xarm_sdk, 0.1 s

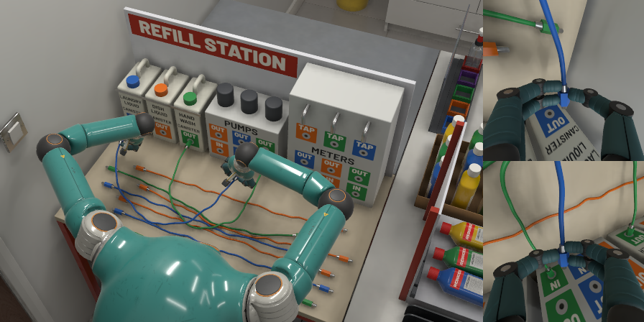R 532 71 106, 28 30 -91, 21 91 36, 8, tips 0 -14 130, 12 9 131, -12 13 131. L 542 514 87, 17 62 -77, -16 79 60, 7, tips 0 14 130, 12 -9 130, -12 -12 131. Base. Camera -535 -463 1623, 58 28 -77, 40 -92 -3
right.set_servo_cartesian([531.9, 71.3, 106.1, 158.4, 10.9, 163.0])
right.set_gripper_position(53)
right.move_thumb(0.0, -13.9, 129.7)
right.move_index(11.5, 8.7, 130.7)
right.move_middle(-11.5, 13.3, 131.2)
left.set_servo_cartesian([541.8, 514.3, 86.8, 142.2, 13.4, -178.4])
left.set_gripper_position(50)
left.move_thumb(0.0, 13.8, 129.5)
left.move_index(11.5, -9.4, 130.1)
left.move_middle(-11.5, -12.0, 131.2)
base.move(0.0, 0.0, 0.0)

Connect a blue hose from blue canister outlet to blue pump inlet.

right.set_servo_cartesian([558.4, 94.6, 79.0, 156.2, 12.2, 170.6])
right.set_gripper_position(0)
right.move_thumb(0.0, 11.7, 107.7)
right.move_index(11.5, -12.9, 114.3)
right.move_middle(-11.5, -12.3, 113.9)
left.set_servo_cartesian([564.0, 522.3, 64.5, 138.7, 10.6, -187.3])
left.set_gripper_position(0)
left.move_thumb(0.0, -11.9, 107.7)
left.move_index(11.5, 11.6, 115.3)
left.move_middle(-11.5, 12.5, 114.5)
base.move(-0.1, -0.1, 0.0)
